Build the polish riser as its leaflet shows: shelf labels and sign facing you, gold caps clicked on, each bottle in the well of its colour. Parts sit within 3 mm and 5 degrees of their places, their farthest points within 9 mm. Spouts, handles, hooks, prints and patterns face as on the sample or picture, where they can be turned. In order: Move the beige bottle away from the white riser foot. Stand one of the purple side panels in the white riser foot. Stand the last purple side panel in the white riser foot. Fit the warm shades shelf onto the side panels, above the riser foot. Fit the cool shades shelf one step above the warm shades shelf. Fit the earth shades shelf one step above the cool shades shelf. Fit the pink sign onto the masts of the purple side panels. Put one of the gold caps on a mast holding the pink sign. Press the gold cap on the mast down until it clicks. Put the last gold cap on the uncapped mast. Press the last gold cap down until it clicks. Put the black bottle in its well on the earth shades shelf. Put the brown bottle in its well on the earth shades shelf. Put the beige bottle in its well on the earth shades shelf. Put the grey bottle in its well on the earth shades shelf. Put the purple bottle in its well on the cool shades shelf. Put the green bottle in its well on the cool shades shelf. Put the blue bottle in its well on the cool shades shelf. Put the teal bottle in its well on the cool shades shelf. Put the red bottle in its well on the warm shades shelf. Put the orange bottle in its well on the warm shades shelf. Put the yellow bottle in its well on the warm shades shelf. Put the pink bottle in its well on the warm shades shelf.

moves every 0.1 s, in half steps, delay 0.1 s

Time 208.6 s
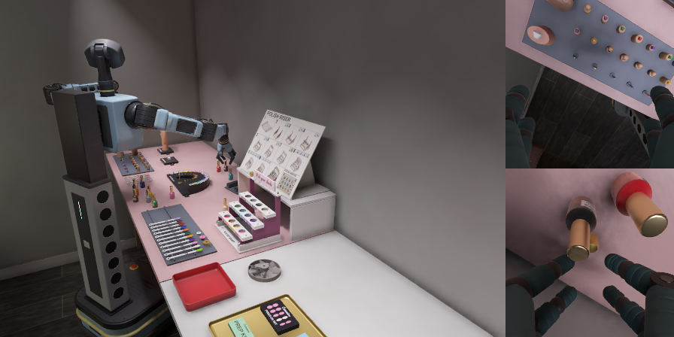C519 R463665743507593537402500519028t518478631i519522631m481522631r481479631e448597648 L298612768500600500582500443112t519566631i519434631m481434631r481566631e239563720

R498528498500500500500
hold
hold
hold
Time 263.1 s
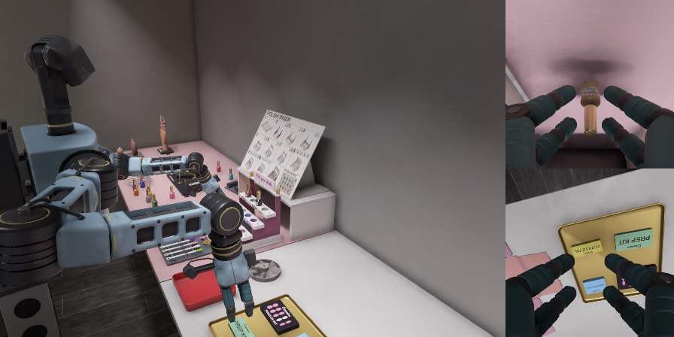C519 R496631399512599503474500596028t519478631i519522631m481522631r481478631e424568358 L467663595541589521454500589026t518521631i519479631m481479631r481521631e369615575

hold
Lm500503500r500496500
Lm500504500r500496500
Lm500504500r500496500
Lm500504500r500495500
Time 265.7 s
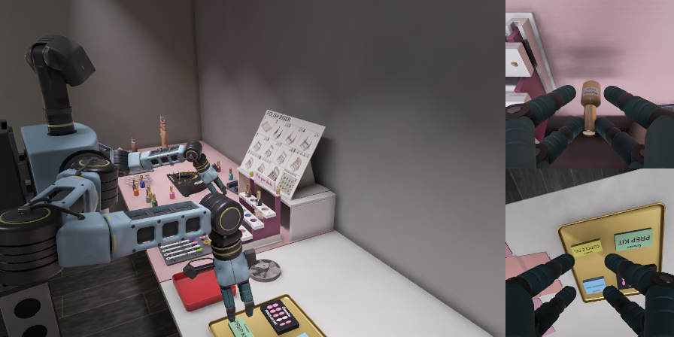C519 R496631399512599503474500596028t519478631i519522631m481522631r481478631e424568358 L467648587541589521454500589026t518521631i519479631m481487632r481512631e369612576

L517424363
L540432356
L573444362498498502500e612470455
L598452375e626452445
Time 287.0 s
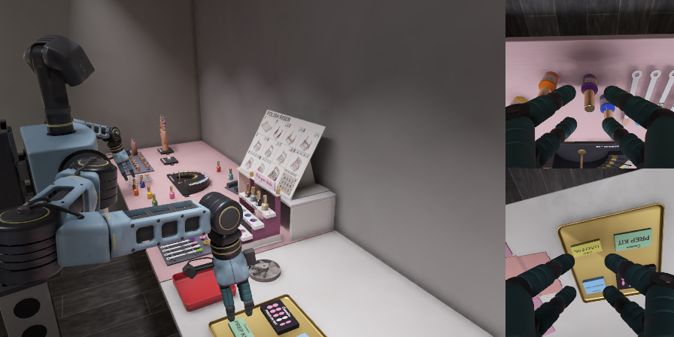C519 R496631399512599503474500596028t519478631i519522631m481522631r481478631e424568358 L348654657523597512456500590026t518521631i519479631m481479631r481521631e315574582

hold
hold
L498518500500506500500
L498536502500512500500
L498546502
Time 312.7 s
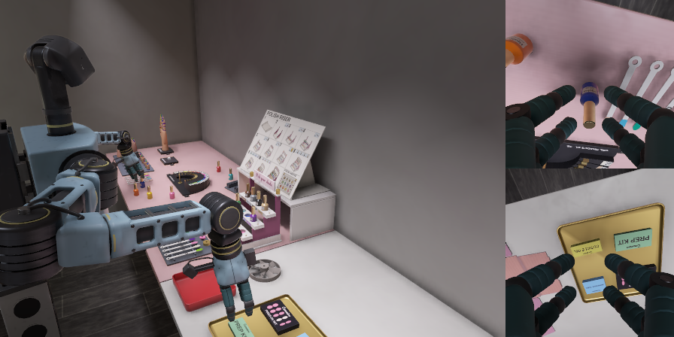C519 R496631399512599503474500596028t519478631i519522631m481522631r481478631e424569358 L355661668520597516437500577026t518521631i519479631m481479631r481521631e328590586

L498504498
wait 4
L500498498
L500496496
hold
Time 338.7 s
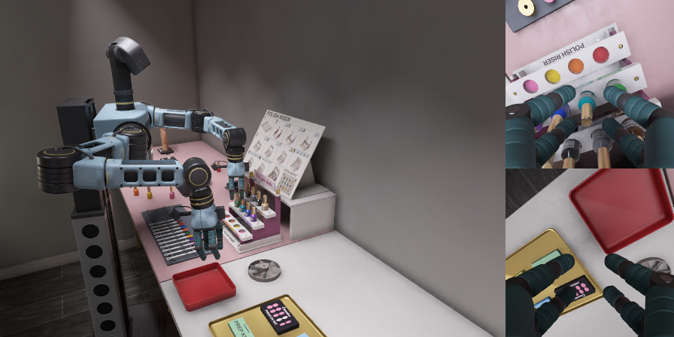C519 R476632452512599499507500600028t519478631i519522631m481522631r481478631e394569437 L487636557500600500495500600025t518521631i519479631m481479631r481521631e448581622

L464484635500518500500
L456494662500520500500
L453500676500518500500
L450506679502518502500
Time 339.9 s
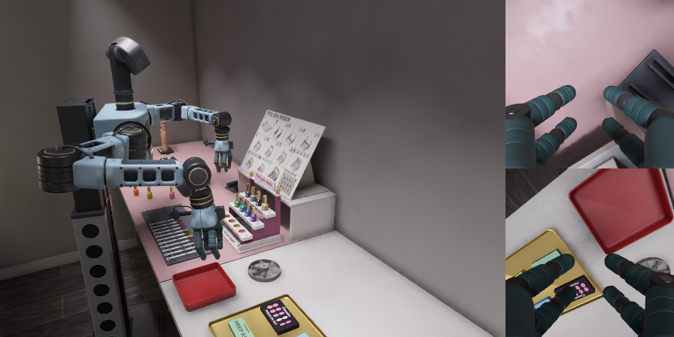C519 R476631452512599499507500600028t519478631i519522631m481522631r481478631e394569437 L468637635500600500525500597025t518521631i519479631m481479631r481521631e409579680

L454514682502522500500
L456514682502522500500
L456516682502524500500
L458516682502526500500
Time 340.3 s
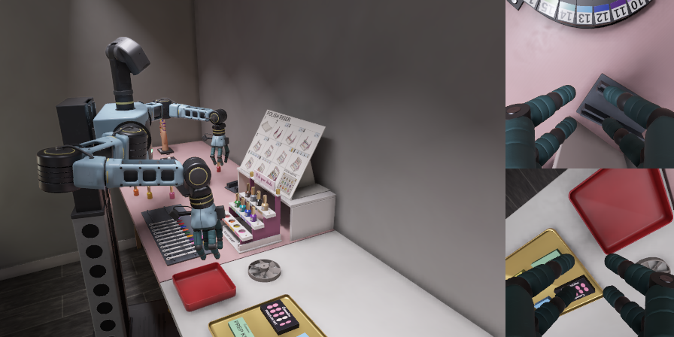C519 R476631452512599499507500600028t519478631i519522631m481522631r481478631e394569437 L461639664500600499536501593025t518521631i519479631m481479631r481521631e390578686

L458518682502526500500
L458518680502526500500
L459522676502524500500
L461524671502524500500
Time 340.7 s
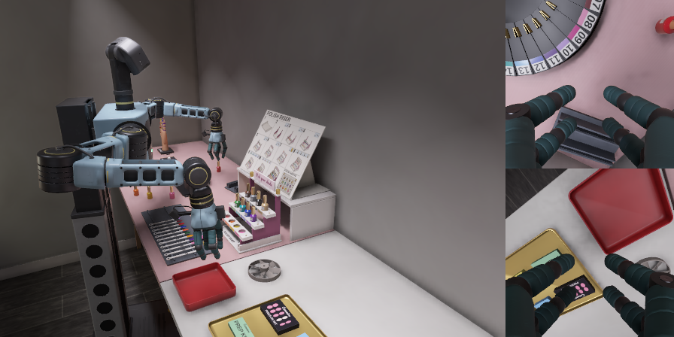C519 R476631452512599499507500600028t519478631i519522631m481522631r481478631e395569437 L455642693500600499549501587025t518521631i519479631m481479631r481521631e380577686

L462530663502522500500
L466538649502520500500e530506500
L468544635504518498500
L475544604
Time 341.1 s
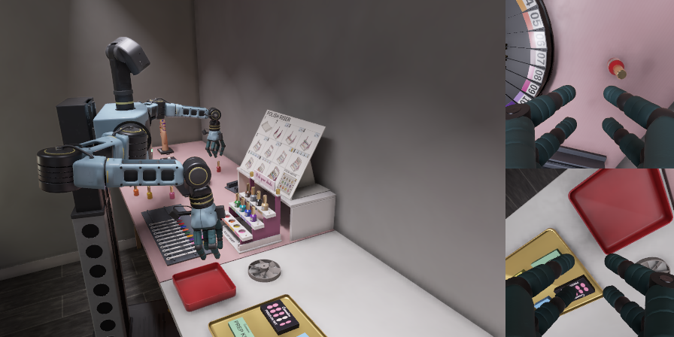C519 R476631452512599499507500600028t519478631i519522631m481522631r481478631e395569437 L450647718500600498560502580025t518521631i519479631m481479631r481521631e381578686

L483538573504508498500
L489526539
L494514517
hold
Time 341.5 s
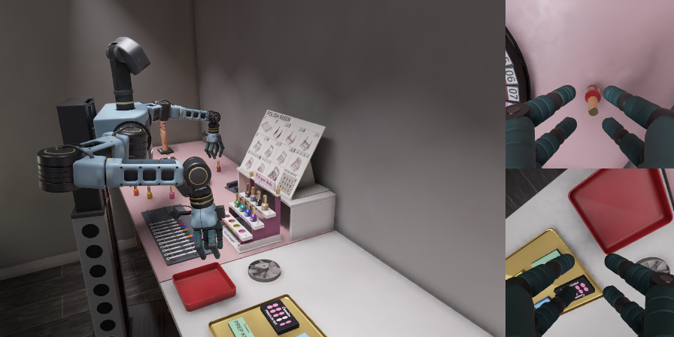C519 R476631452512599499507500600028t519478631i519522631m481522631r481478631e394569437 L447653730500600499563501578025t518521631i519479631m481479631r481521631e387580686

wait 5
L500500498
hold
hold
L498498498
L498498498
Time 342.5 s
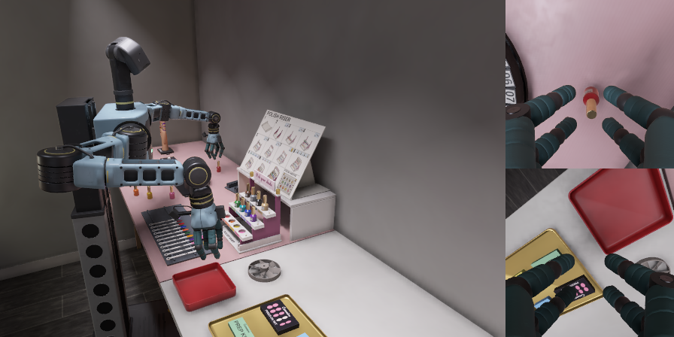C519 R476631452512599499507500600028t519478631i519522631m481522631r481478631e395569437 L447653730500600500563500577025t518521631i519479631m481479631r481521631e388580686

hold
L500502498
L502516500500498500500
L504534500500496500500
L504542500
L502540500
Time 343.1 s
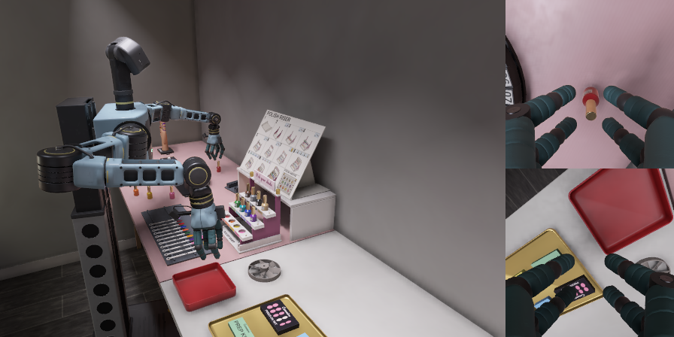C519 R476631452512599499508500600028t519478631i519522631m481522631r481478631e395569437 L448655730500600500563500578025t518521631i519479631m481479631r481521631e389581685

L500526500
hold
hold
L498500498
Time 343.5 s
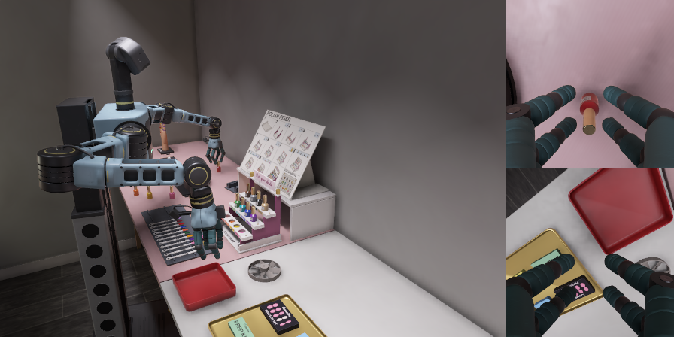C519 R476631452512599499508500600028t519478631i519522631m481522631r481478631e394569437 L448661730500600500562500579025t518521631i519479631m481479631r481521631e391583685

hold
hold
Lm500503501r500497501
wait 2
Lm500504500r500496500
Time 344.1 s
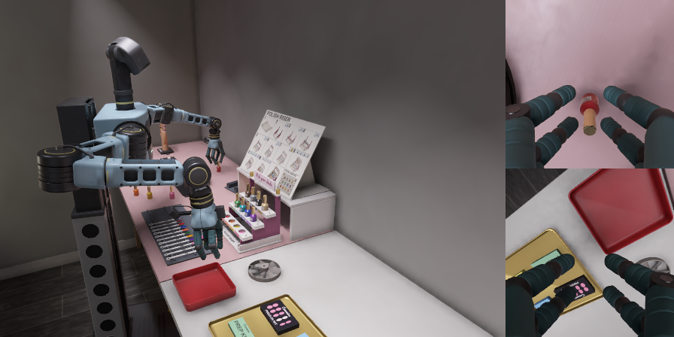C519 R476631452512599499507500600028t519478631i519522631m481522631r481478631e394569437 L448661730500600500562500579025t518521631i519479631m481481632r481519632e391583685

Lm500504500r500496500
Lm500505500r500496500
Lm500505499r500495499
Lm500504499
Lm500504499r500496499
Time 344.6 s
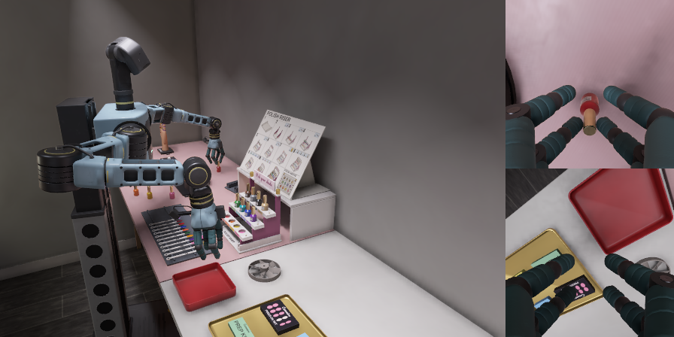C519 R476631452512599499507500600028t519478631i519522631m481522631r481478631e394569437 L448661730500600500562500579025t518521631i519479631m481486632r481514632e391583685

Lm500505499r500495499
Lm500506499
Lm500506498
Lm500507498r500494499
Lr500494498
L498488498r500493497
L497472492500498500500
L497454477500494500500
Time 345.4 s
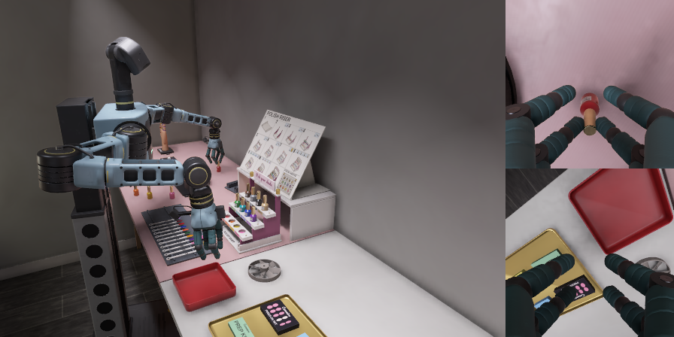C519 R476631452512599499508500600028t519478631i519522631m481522631r481478631e394569437 L448660730500600500562500579025t518521631i519479631m481487632r481513632e391583685

L495442455500490500500
L498442431500488500500
L503448412500488500500
L505460410500488502500
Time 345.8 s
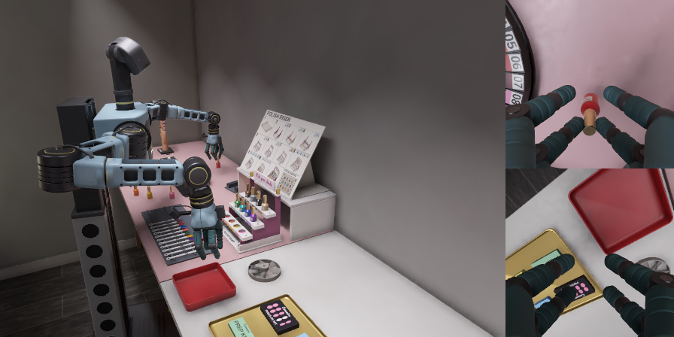C519 R476631452512599499508500600028t519478631i519522631m481522631r481478631e394569437 L448652723500600500558500582025t518521631i519479631m481487632r481513632e384580686

L505472424
L504482448498494500500
L501492472
hold
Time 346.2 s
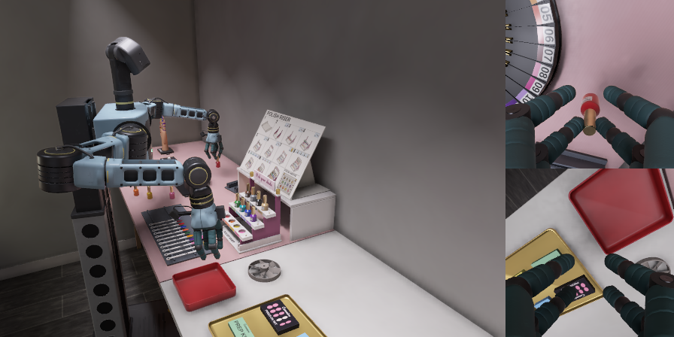C519 R476631452512599499507500600028t519478631i519522631m481522631r481478631e395569437 L449647711500600501554499584025t518521631i519479631m481487632r481513632e378578686

hold
L498498498
hold
L499498494
L502496466500498500500
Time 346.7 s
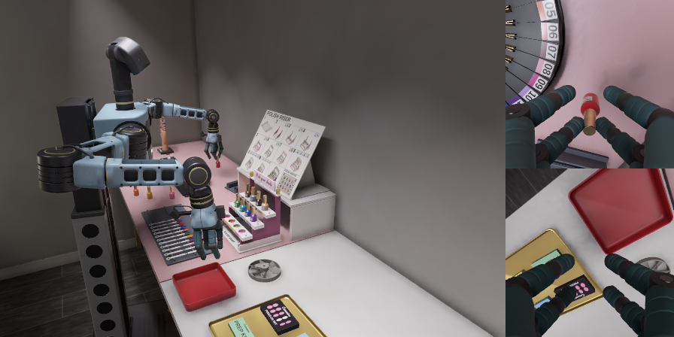C519 R476631452512599499507500600028t519478631i519522631m481522631r481478631e395569437 L449647711500600500553500584025t518521631i519479631m481487632r481513632e378577686

L508492432500496500500
L517488389500492500500
L523484356500490500500
L526484334498490500500
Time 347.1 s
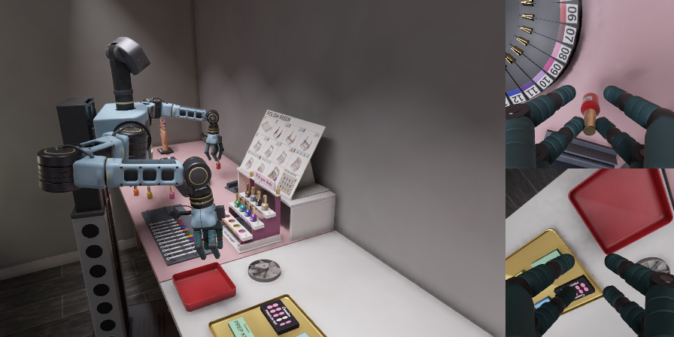C519 R476631452512599499508500600028t519478631i519522631m481522631r481478631e395569437 L451646699500600500551500586025t518521631i519479631m481487632r481513632e377577686

L527486326498490500500
L527486324498490500500e548504500
L528486322498488502500e565504498
L528484322498488500500
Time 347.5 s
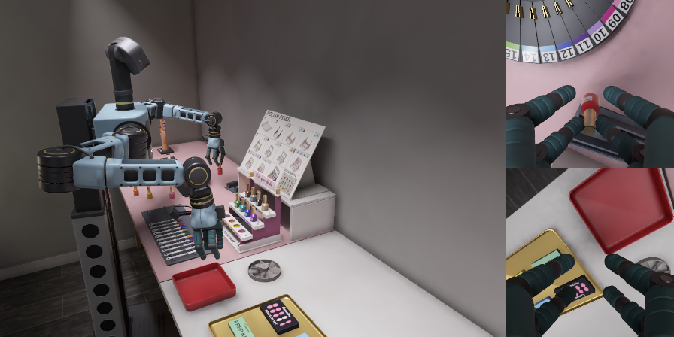C519 R476631452512599499508500600028t519478631i519522631m481522631r481478631e395569437 L456644672500600501546499589025t518521631i519479631m481487632r481513632e380578686

L525484324498488500500
L523482324498490500500
L523480324498488500500
L521478323498488500500
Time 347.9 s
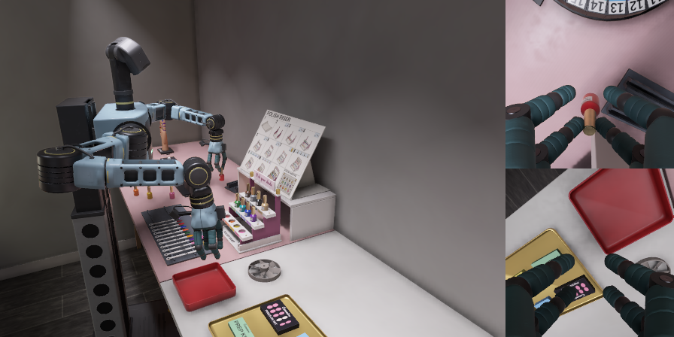C519 R476631452512599499508500600028t519478631i519522631m481522631r481478631e395569437 L460642643500600501540499592025t518521631i519479631m481487632r481513632e394579685

L521476323498488500500e630508443
L521476323498488500500e634504427
L519476323498488500500e631502413
L519476323498488500500e627502396
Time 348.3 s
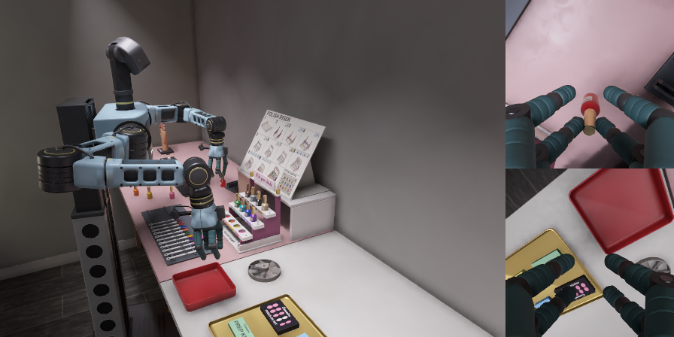C519 R476631452512599499508500600028t519478631i519522631m481522631r481478631e395568437 L464638615500600501534499594025t518521631i519479631m481487632r481513632e415581677

L519478323496488500500
L520484321496486500500
L521494323498486498500
L522514333498486498500
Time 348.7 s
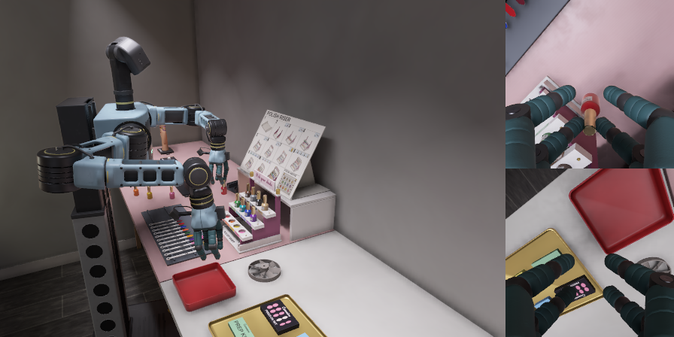C519 R476631452512599499508500600028t519478631i519522631m481522631r481478631e394568437 L468635587499600500527500596025t518521631i519479631m481487632r481513632e434582659

L522534350498486498500
L520546388496488498500
L515548427
L509534463
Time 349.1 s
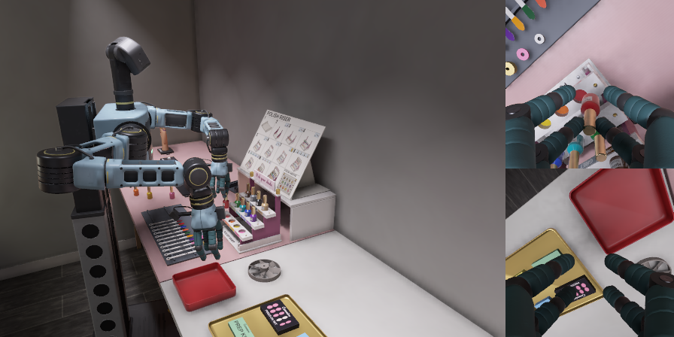C519 R476632452512599499508500600028t519478631i519522631m481522631r481478631e394568437 L472640564499600501520500598025t518521631i519479631m481487632r481513632e445584637

L504518484498498498500
hold
hold
hold
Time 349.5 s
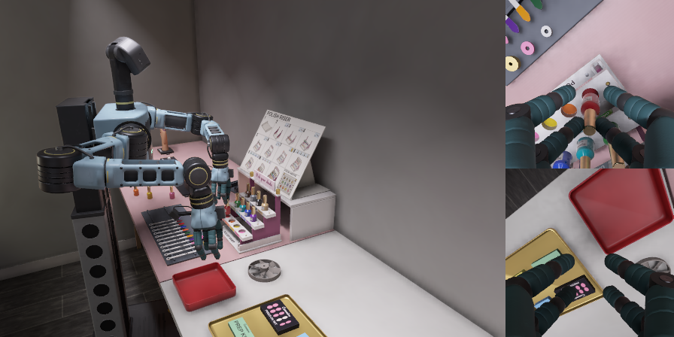C519 R476631452512599499508500600028t519478631i519522631m481522631r481478631e394568437 L473644561500600500518500598025t518521631i519479631m481487632r481513632e446586633

hold
hold
hold
L496500503
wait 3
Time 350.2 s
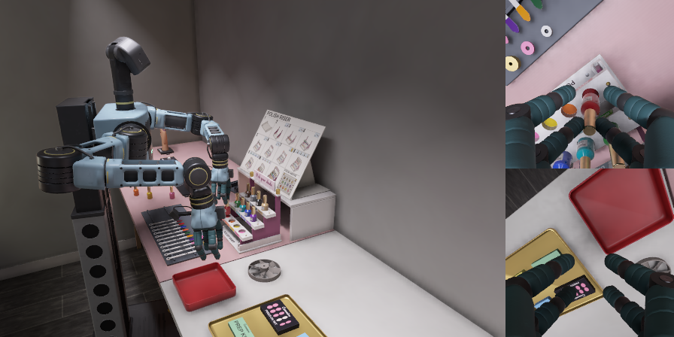C519 R476631452512599499508500600028t519478631i519522631m481522631r481478631e394568437 L473644561500600500518500598025t518521631i519479631m481487632r481513632e446586633

L498498502
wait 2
L498504502498498502500
L498510504494498501500
L498516504
L498518502
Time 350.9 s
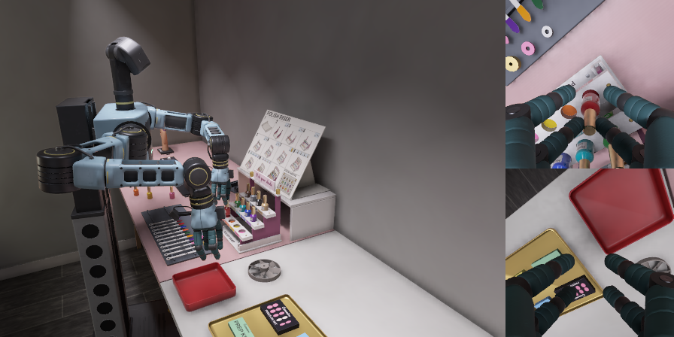C519 R476631452512599499507500600028t519478631i519522631m481522631r481478631e394568437 L472645561499600498518502598025t518521631i519479631m481487632r481513632e446587633

L498520502
L498520502
L498514502
hold
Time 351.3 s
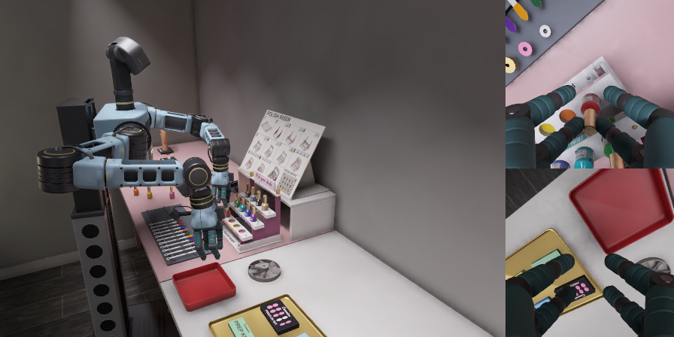C519 R476631452512599499507500600028t519478631i519522631m481522631r481478631e394568437 L472648561499600497517503598025t518521631i519479631m481487632r481513632e445588634

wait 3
Lm500501500r500499500
Lm500500501r500501500
Lt500502500i500498500m500498500r500502500
Lt500501500i500499500m500498500r500502500
Lt500499500i500501500m500498499
Lt500499500i500501500m500496499r500503500
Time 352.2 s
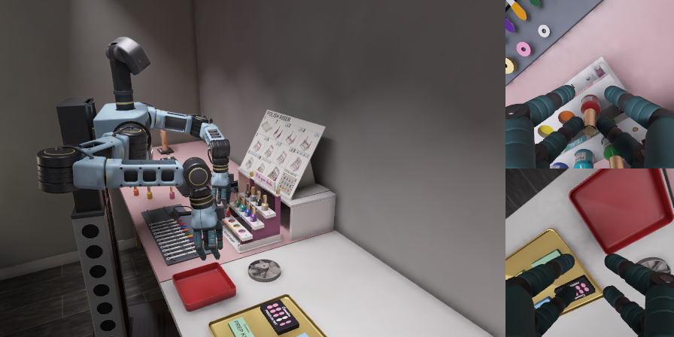C519 R476631452512599499508500600028t519478631i519522631m481522631r481478631e394568437 L472649561500600497517503598027t518522631i519478631m481485632r481515632e445589634

Lm500493499r500506499
Lm500494499
L498490502m500497499
L498474502r500501500
L491468507
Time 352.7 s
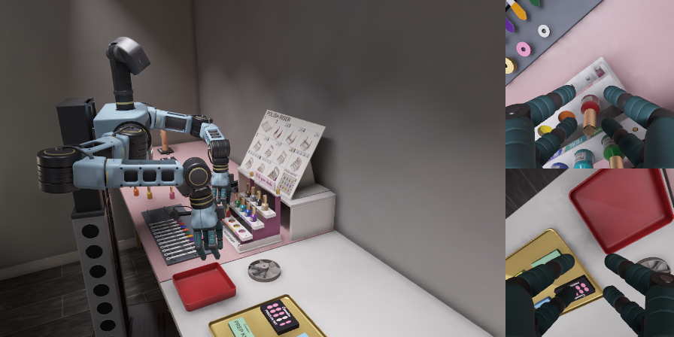C519 R476631452512599499507500600028t519478631i519522631m481522631r481478631e394568437 L472649561499600497517503598026t518521631i519479631m481479631r481521631e445589634

L484474516
L469486543500502500500
L452496581500504500500
L440502612
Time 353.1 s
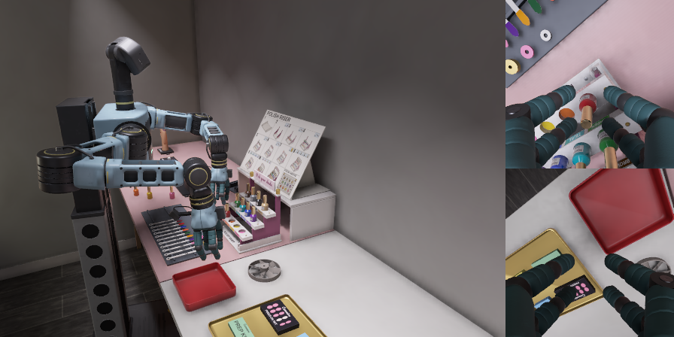C519 R476632452512599499507500600028t519478631i519522631m481522631r481478631e394568437 L471645563500600497518503598026t518521631i519479631m481479631r481521631e445587637

L435506625502504500500
L442508614502504502500
L455510587502504502500
L469508557
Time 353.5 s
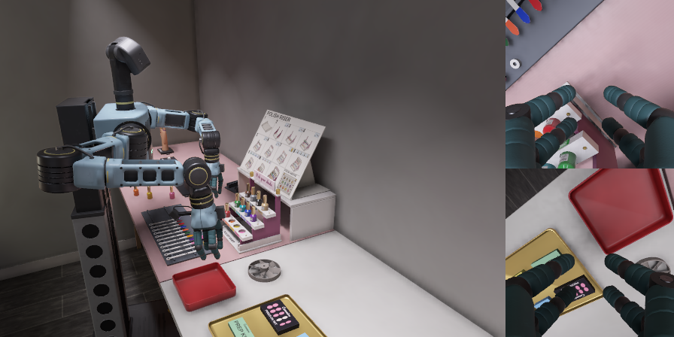C519 R476631452512599499507500600028t519478631i519522631m481522631r481478631e394568437 L461645581500600497520503598026t518521631i519479631m481479631r481521631e436587655

hold
hold
hold
hold
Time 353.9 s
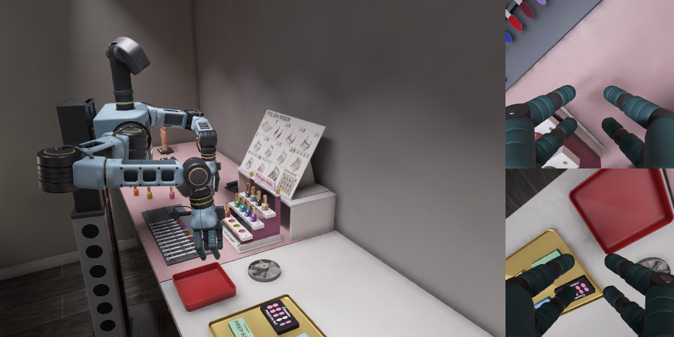C519 R476631452512599499508500600028t519478631i519522631m481522631r481478631e394569437 L458646588499600497521503598026t518521631i519479631m481479631r481521631e431587661

hold
L498500502 B498498501
B492491505
B483480511
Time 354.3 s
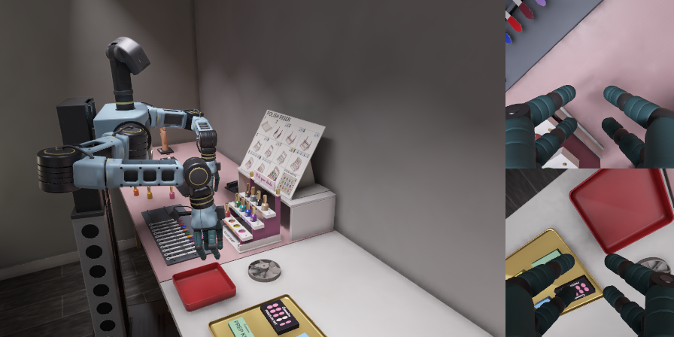C519 R476631452512599499507500600028t519478631i519522631m481522631r481478631e394568437 L458646588499600497521503598026t518521631i519479631m481479631r481521631e431587661

B474470517
B466462521
B461457524
B459453526
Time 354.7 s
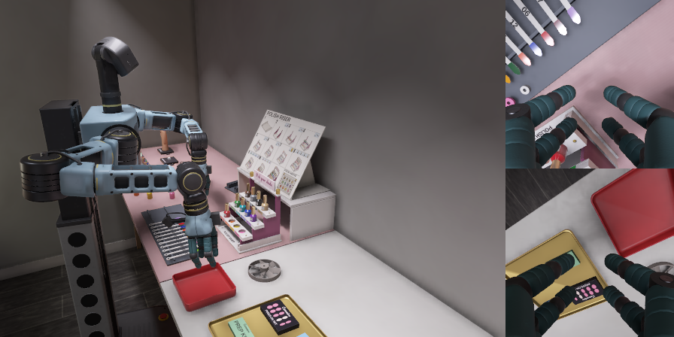C519 R473631441512599500502500600028t519478631i519522631m481522631r481478631e393568424 L448646576499600497515503599026t518521631i519479631m481479631r481521631e420587649

B459453527
B461454526
B464459523
B470465520
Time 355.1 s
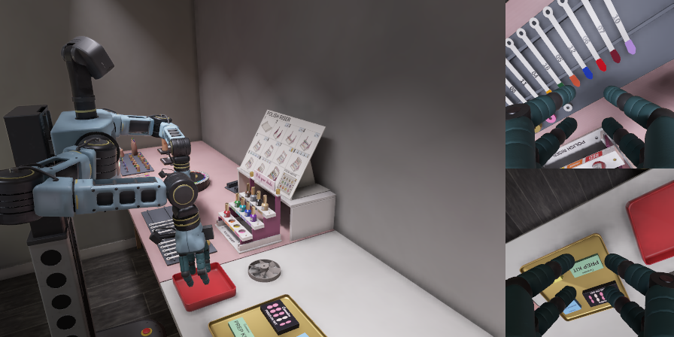C519 R471632424512599501494500600028t519478631i519522631m481522631r481478631e392569402 L435646557499600498508502600026t518521631i519479631m481479631r481521631e401587628

B477474515
B486484509
B494494503
hold
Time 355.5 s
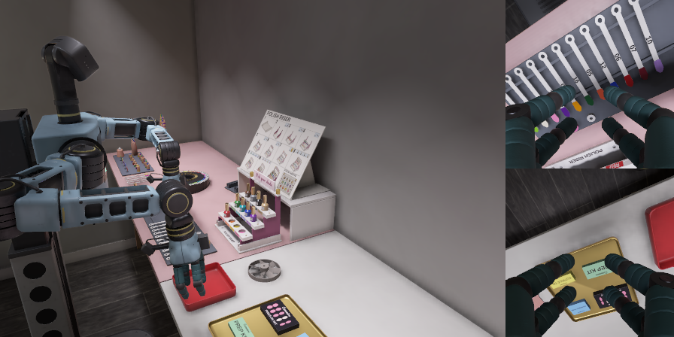C519 R470632415513599501490500600028t519478631i519522631m481522631r481478631e393568388 L429646547500600498504502600026t518521631i519479631m481479631r481521631e391587615

hold
hold
hold
hold
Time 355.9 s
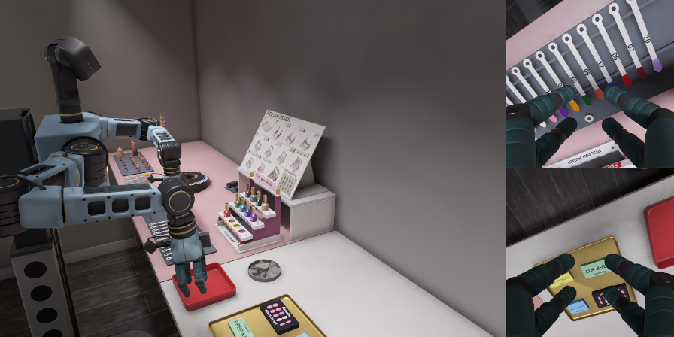C519 R471631417512599501490500600028t519478631i519522631m481522631r481478631e393569388 L430646548499600497504503600026t518521631i519479631m481479631r481521631e391587615

hold
hold
hold
hold
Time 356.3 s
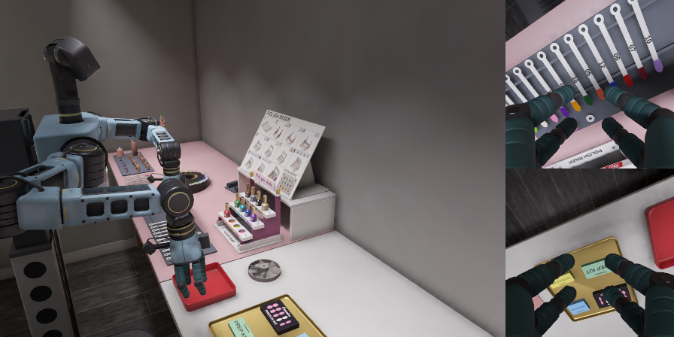C519 R470631416512599501490500600028t519478631i519522631m481522631r481478631e393568388 L429646548500600497504503600026t518521631i519479631m481479631r481521631e391587615

hold
L490502519
L482506546500502500500
L470512585500504500500
L457516620500506500500
